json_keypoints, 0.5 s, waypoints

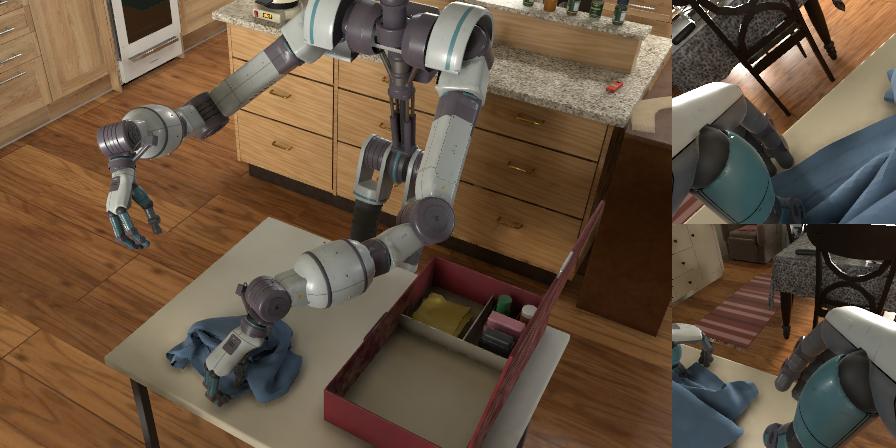R 771 -270 251, -8 52 -85, 99 14 -1, 36, tips 21 30 153, 30 86 154, 6 87 154. L 902 60 24, -1 0 -100, -97 24 1, 32, tips 21 -31 153, 30 -84 155, 6 -84 155. Base. Camera 1746 852 1360, -68 -41 -60, -52 85 1
{"right": {"points": [780.4, -332.9, 352.5, 742.7, -274.2, 250.8, 798.5, -266.0, 250.5], "thumb": [21.1, 29.5, 153.1], "index": [29.7, 86.0, 154.5], "middle": [5.8, 86.7, 154.1]}, "left": {"points": [903.5, 60.3, 143.7, 877.0, 66.6, 23.9, 927.7, 54.1, 23.4], "thumb": [21.3, -31.4, 153.4], "index": [30.0, -84.1, 154.6], "middle": [5.8, -84.0, 154.6]}, "base": [0.0, 0.0, 0.000]}

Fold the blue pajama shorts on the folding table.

{"right": {"points": [780.9, -333.3, 352.4, 743.3, -274.5, 250.8, 799.0, -266.4, 250.5], "thumb": [21.3, 29.1, 152.9], "middle": [5.9, 86.6, 154.1]}, "left": {"points": [903.7, 60.1, 137.0, 877.3, 66.4, 17.3, 927.9, 53.9, 16.8], "thumb": [21.2, -31.5, 153.4], "index": [30.0, -84.0, 154.6], "middle": [5.8, -84.9, 154.6]}, "base": [-0.8, 0.6, 0.000]}
